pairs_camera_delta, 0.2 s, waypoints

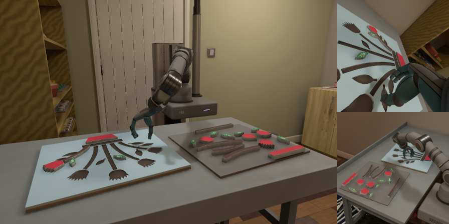R -95 88 774, 2 97 25, -95 -6 30, 42, tips 12 13 104, 18 67 105, 3 67 105. Base. Camera 329, -2 -97 -24

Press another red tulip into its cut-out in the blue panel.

position x=+64 y=-6 z=+13 rotation rx=-0.1 ry=-4.7 rz=-1.1 grip=+18 thumb thumb_x=+0 thumb_y=-10 thumb_z=+0 index index_x=+0 index_y=+9 index_z=+0 middle middle_x=+0 middle_y=+9 middle_z=+0 | base forward=+0 left=+0 turn_left=+0.0
